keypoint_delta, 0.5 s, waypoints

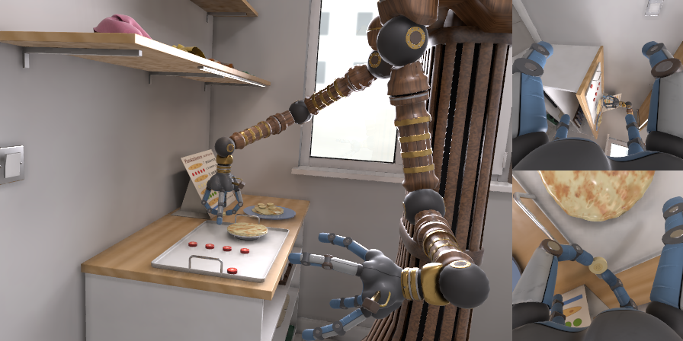R -118 455 1672, 0 100 0, -100 0 -1, 30, tips 0 -25 162, 134 0 166, 0 25 162, -136 0 166. L 152 369 843, -83 25 49, -51 -68 -53, 195, tips 0 110 179, 110 0 179, 0 -110 179, -110 0 179. Base. Camera 512, 1 16 99, 100 -5 0

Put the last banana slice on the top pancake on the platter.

R499488499497499500506500500t500501500i500500501m500498499r499500500 L500500500500500500500500500m500500500 B500500500
